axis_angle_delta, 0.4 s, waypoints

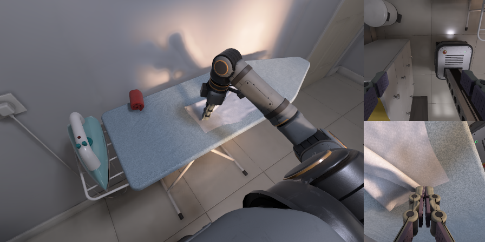R 454 -352 931, 10 12 -99, -82 57 -2, 1. L 402 337 1132, 0 0 -100, 0 -100 0, 106. Camera 119 -40 1436, 54 -33 -77, -52 -85 0

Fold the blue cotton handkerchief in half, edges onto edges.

right position: -2.1 0.0 -2.0; rotation: -0.04 1.00 0.00 2.0; gripper: 0.5
left position: 0.0 0.0 0.0; rotation: -0.25 -0.97 0.04 0.1
